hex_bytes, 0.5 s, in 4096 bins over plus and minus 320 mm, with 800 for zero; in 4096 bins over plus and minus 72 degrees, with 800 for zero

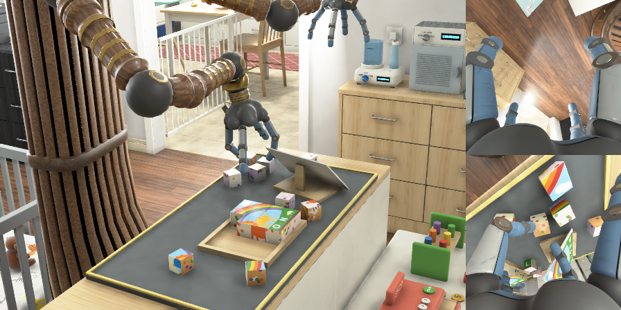R 44 718 1768, 23 97 -9, 94 -25 -24, 51, tips 0 -35 178, 146 0 158, 0 36 179, -146 0 157. L 384 512 2457, 0 100 0, -39 0 -92, 195, tips 0 110 179, 110 0 179, 0 -110 179, -110 0 179. Base. Camera 801, -1 37 93, 100 4 0

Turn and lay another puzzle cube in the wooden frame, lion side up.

8087FE8007D17878C5BD48008008008008008008008008008008008008008027FE800800800000800800800800800800800800800800800800800800800
